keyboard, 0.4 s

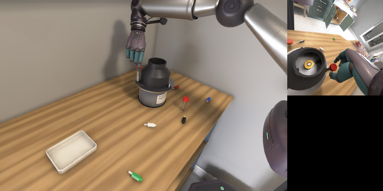R 4 288 620, 0 100 0, -2 0 -100, 21, tips 15 22 124, 15 72 125, 6 43 74, -10 40 66, -21 39 60. Base. Camera 483, 5 58 81, 100 -8 0

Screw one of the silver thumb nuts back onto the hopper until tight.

> d1 w1 e1 x16 thumb 0 8 0 index 0 -8 0
